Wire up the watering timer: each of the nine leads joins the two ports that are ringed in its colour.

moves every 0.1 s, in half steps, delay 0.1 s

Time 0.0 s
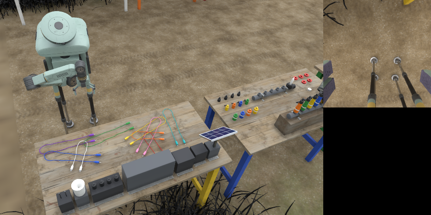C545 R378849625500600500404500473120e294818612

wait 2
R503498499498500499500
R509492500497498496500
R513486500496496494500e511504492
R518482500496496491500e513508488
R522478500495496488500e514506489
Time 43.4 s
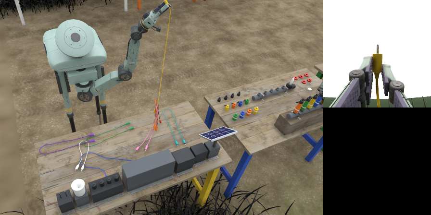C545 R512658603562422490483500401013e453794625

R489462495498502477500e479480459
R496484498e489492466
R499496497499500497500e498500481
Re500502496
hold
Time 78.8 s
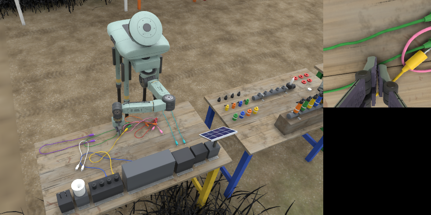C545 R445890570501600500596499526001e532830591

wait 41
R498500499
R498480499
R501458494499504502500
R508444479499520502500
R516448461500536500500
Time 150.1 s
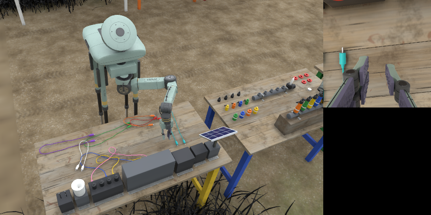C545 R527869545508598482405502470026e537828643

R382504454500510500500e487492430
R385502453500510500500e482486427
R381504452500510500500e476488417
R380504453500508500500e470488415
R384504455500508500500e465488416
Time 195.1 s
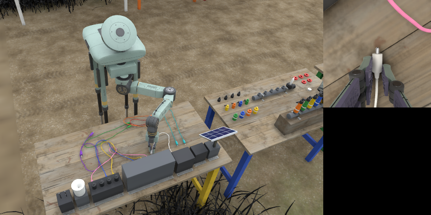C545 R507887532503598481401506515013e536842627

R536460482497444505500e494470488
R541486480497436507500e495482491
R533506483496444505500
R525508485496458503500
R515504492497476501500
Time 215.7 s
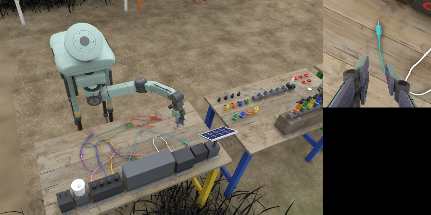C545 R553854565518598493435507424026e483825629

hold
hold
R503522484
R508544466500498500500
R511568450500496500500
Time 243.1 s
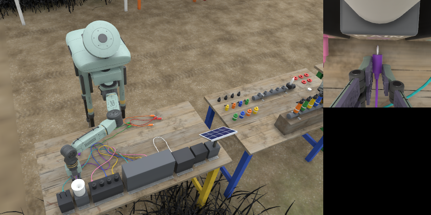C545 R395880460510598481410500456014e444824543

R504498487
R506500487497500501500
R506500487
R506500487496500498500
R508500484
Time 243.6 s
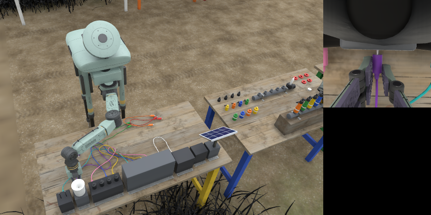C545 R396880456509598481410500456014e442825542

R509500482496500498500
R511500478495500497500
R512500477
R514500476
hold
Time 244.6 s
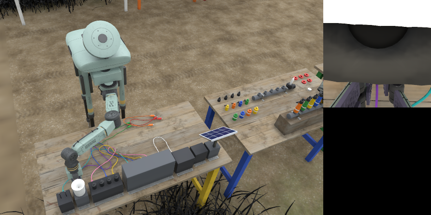C545 R397880455510597479410500457014e441826542

hold
hold
R499500502500500500512
hold
hold
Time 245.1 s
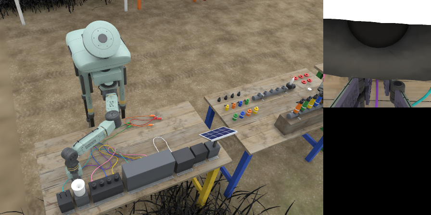C545 R397880455509597480410500457018e442826542

hold
R499498502
R495482511
R489464522e505474507
R481452538502500501500e510464512
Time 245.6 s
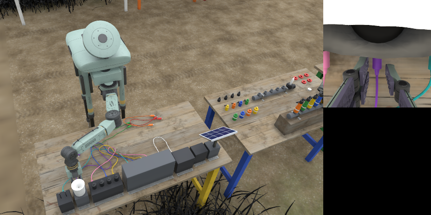C545 R396877456509597480410500457026e442825542

R475454550504500502500e513466513
R480464546504500502500
R484474532504500502500
R492486516
R497496505
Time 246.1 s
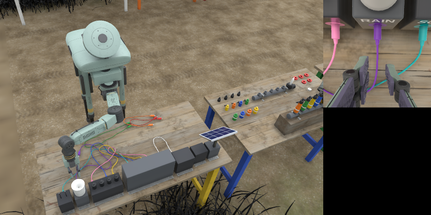C545 R391867467508598481410500457026e445817545

hold
hold
R496502522501504498500
R490504547501510498500
R487506572501516498500e543484521
R484512595504522497500e552498521
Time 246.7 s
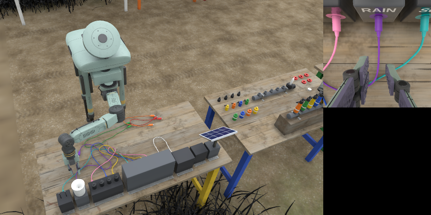C545 R390868472509598482408500460026e449816547

R481512611504524497500e556512519
R480510613504526497500e548508519
R479510615504526497500e539496521
R479512615504526497500e531494520
R482512609504524497500e523496516
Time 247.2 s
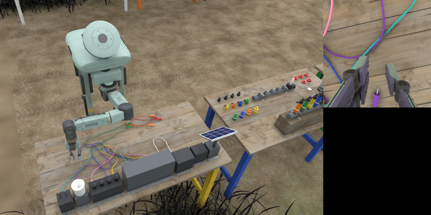C545 R386870501507598481402503481026e462816552

R484510595504522497500e514494512
R488506570504516497500e506496505
R490504547504510497500
R495504524
hold
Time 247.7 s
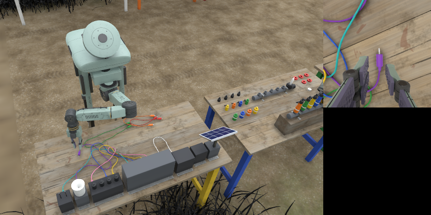C545 R382873523506598481400506499026e466814555

hold
hold
R500524500500498500500
R499550502500494500500
R499564502502492501500
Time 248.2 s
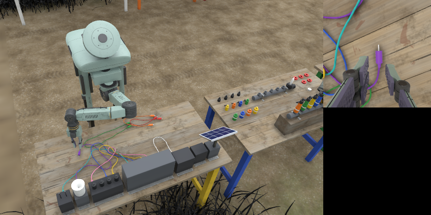C545 R382875524507598482400506498026e466815555

R498564499499494502500e500524491
R500554500e501520494
R500536500500500500500e500514496
R500518500
hold
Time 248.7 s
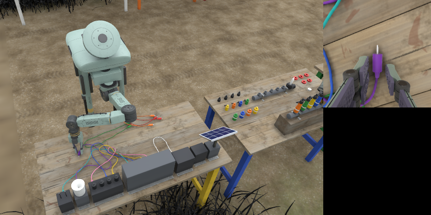C545 R382890524507598482400506494026e466822552

hold
R500502500500500500490
R500502500500500500490
R500502500500500500490
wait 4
R497502501499498502480
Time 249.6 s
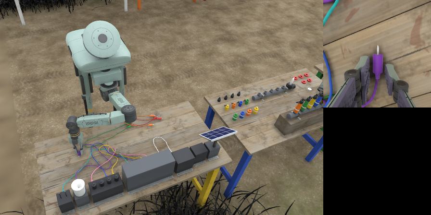C545 R382890524508598482400507494020e466822552

hold
hold
hold
hold
R500488500
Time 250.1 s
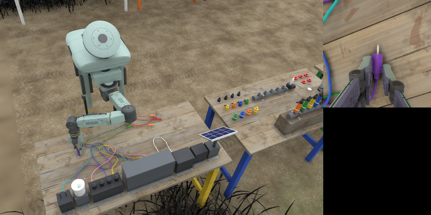C545 R382890524507598482400506494014e466822552

R500468500
R501438498
R503414499e499458515
R519402498e512454526
R548410497500496500500e532466538
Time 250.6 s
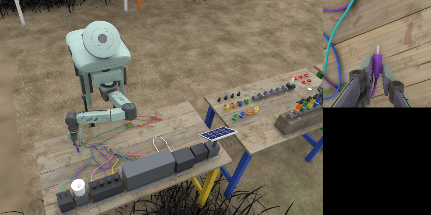C545 R382878524507598482400506494013e466816555

R580430492500492500500e556482550
R603464491500490500500e572500558
R615490488499488502500e579514566
R618500487499488502500e575520569
R617502489500488500500e567520569
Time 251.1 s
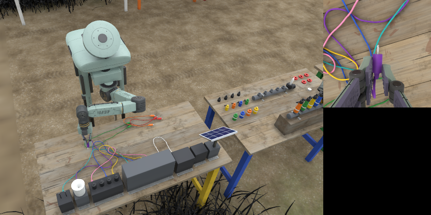C545 R404863522507598482401504487013e483813569

R617504489500488500500e559520569
R616508486498486499500
R617516480497484501500
R605530467497480501500
R594546455497474501500e520528523
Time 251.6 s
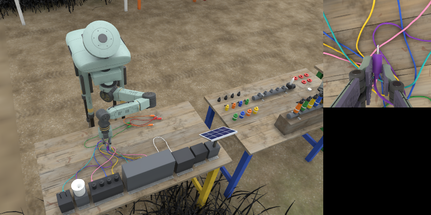C545 R436865517507598482403502474013e499821587

R578552445497476501500e512526508
R562552437497482501500e503528490
R542544443497490501500e496524480
R522530455
R510516471
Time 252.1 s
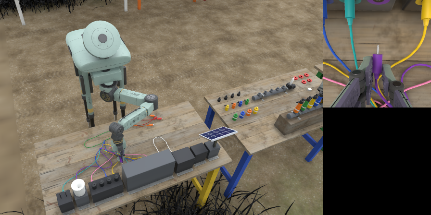C545 R456878503508598482410500457013e502829587

R504506487
R499502497
hold
hold
hold
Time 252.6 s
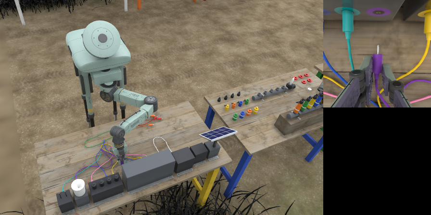C545 R457880499509598481410500457013e501830586

R507500481500498500500
R516500463
R518500464500498500500
R514500471
R512500477498498499500
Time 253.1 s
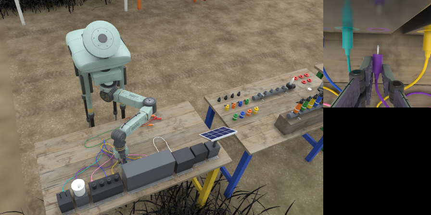C545 R460880493509598482410500456013e499831582

R510500480
R508500484
R507500486e495494493
R506500487498500499500
R505500489
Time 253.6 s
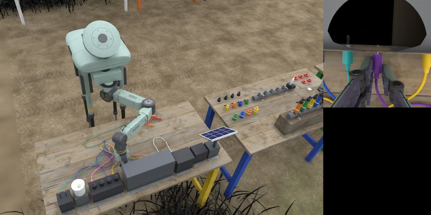C545 R462880488509598481411500455013e497831579

R506500487496500498500
R508500484
R508500484496500498500
R510500480495500497500
R510500480
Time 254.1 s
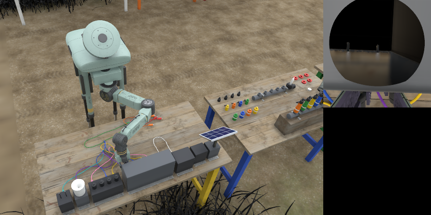C545 R463880485510598480411500455013e497831578

R509500482
R510500480
R508500484
R503500495495500497500
R498500504496500498500
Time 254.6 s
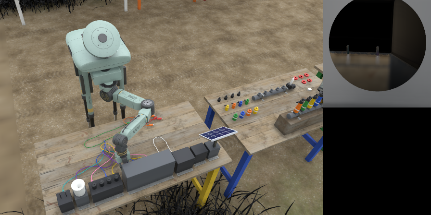C545 R464880485510598481410500455014e496831577

R497500505
R497498505500500500500
hold
hold
R497498505502500501512
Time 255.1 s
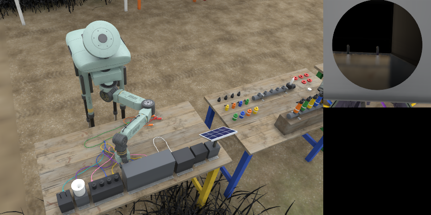C545 R464880485510597480411500455013e497831578

hold
hold
hold
hold
hold
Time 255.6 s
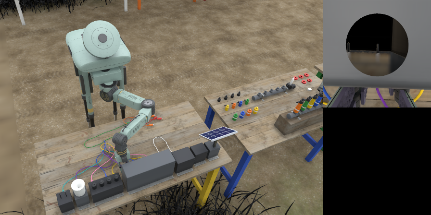C545 R463880486510598480410500455026e497831578

R497490505
R494474513e502482510
R487460527e504474515
R478452545502500501500e508474524
R476458548504500502500e508476524
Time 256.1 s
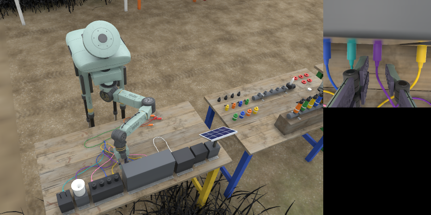C545 R461873490510598480410500455026e497828580

R481468538504500502500e504482515
R488482523e502488510
R495492511
R499498502502500501500
hold
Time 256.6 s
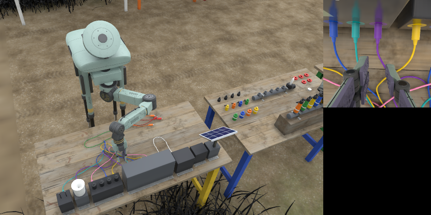C545 R458867497509598482410500455026e499824584

hold
R497504521500486500500
R496506545501468498500
R495506569501448498500
R492508588501436498500e510474538
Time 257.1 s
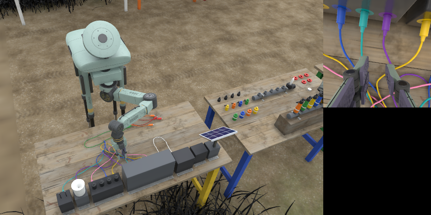C545 R457868504512598484419501441026e499823586

R492510598504428497500e508468542
R491510605505424498500e507470544
R489510604504424500500e506474543
R489510604504422500500e506472546
R490510598504426500500e505474545
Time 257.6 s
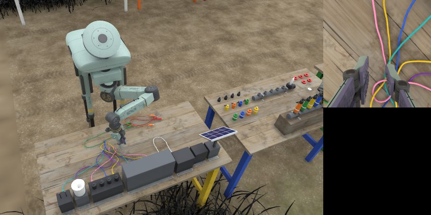C545 R455871531521598498474503403026e502816598

R491508589504432500500
R493506568504450500500
R496504545504468500500
R496502522504484502500
hold
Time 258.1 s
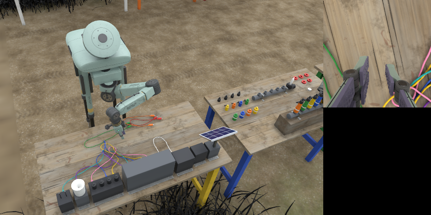C545 R454873549519598510521505402026e504811608

R500500500
hold
hold
B499503500
B497508500
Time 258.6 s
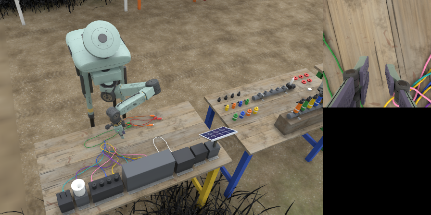C545 R454873549519598511522506403026e504811609

B496514500
B494520500
B492525500
B491530500
B490534500
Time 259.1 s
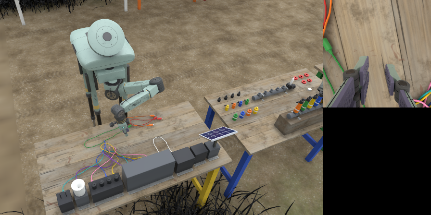C545 R461873557519598511522506403026e510811615

B489537499
B488539499
B487540500
B487541500
B487541500
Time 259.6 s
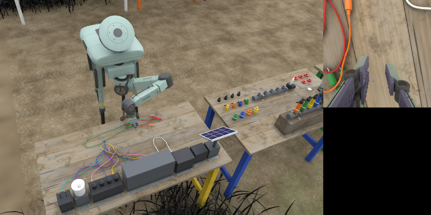C545 R477873571519598511522506403026e526811629

B488540500
B488539500
B489536500
B490532500
B492527500
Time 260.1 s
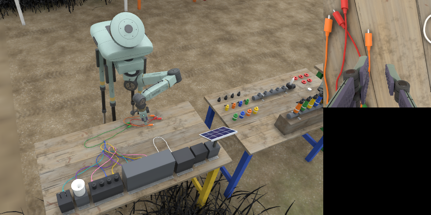C545 R494873586519598510522506403026e543811644

B493522499
B495517499
B496512500
hold
hold
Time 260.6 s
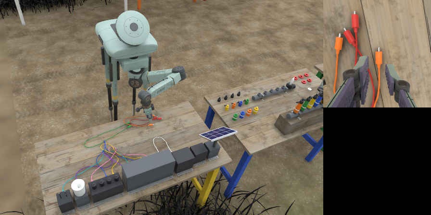C545 R501873593519598510522506403026e551811652

hold
hold
hold
hold
R498524499500498500494
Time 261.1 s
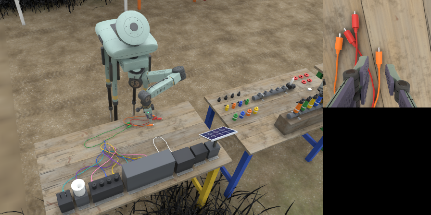C545 R501873592519598510522506403026e551811652

R497550501
R497566501
R498566499500498500500
R498554499
R497538501
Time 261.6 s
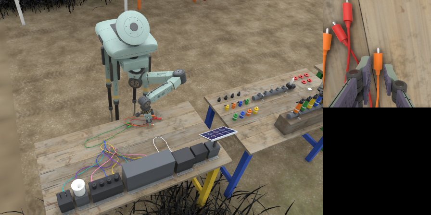C545 R501887592519598511524507403020e553816649

R499518502
hold
R501502498
hold
R500502500498500499480
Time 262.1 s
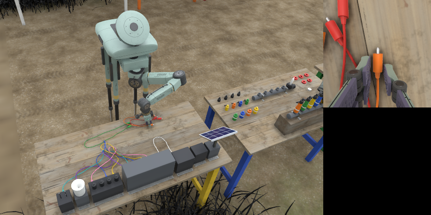C545 R500890593518598511523507403020e553819648

hold
hold
hold
hold
hold
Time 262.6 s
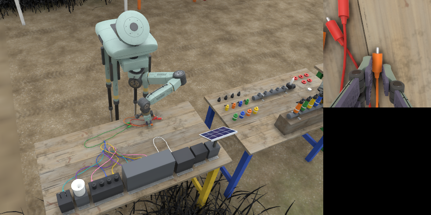C545 R500890593519598511523506403014e553819648

R501498498
R502476496
R501446498501504498500e493470510
R503416495500520496500e486456511
R506398487500538491500
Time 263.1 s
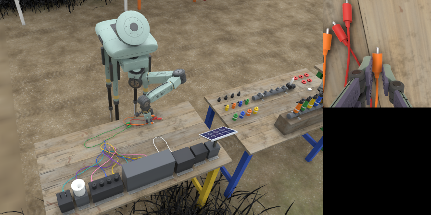C545 R501882592520598510520506402013e553816649

R507392481499556488500
R510390476498570486500
R511398474495576482500
R511402472491578482500e499492515
R509404473489580486500e506504523
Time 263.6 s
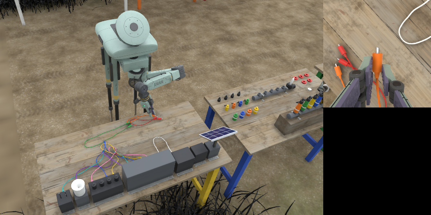C545 R503853586532594490463503407013e550808651

R509404473486578487500e513516524
R510396471483576485500e511512532
R510384471478570485500e505498545
R508376475472556484500e501494538
R506370478464542482500e501496525
